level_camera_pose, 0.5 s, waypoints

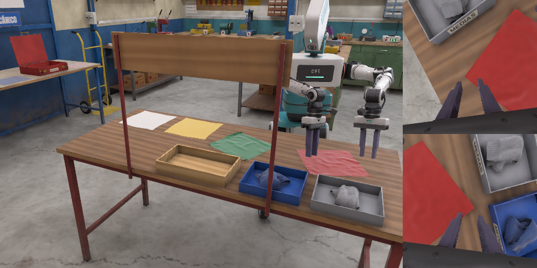R 491 632 1269, -2 97 -24, -75 -17 -64, 38. L 735 631 1253, -2 97 -24, -67 17 73, 38. Base. Camera 1523, 0 39 92, 100 0 0
R623658567498597476425483436038 L684658563498597476433517573038 B500500500

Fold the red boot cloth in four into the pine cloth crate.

R624669560523594474425500434038 L684669557475594477433500575038
